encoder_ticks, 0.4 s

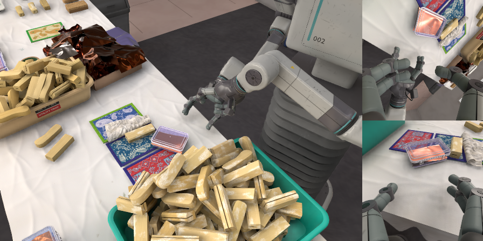R joints -53 3 0 130 -22 -15 111, 327 -342 836, 86 -7 -50, -4 -100 8, 93, tips 0 -56 146, 12 54 147, -12 54 147. L joints 53 0 -79 104 45 -73 -147, 375 -273 974, 6 -58 -81, 47 -70 54, 40, tips 0 29 130, 12 -28 131, -12 -28 131. Torso joints 312. Camera 986 81 1641, -55 -42 -72, -61 79 1
1449,2083,2048,3526,1796,1878,3315,93,0,-56,146,12,54,147,-12,54,147,2653,2049,1154,3236,2565,1222,375,40,0,29,130,12,-28,131,-12,-28,131,312

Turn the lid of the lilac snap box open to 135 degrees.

1464,2229,2044,3599,1882,1723,3337,126,0,-73,147,12,71,147,-12,71,148,2653,2048,1154,3235,2565,1222,375,40,0,30,130,12,-28,131,-12,-28,131,312
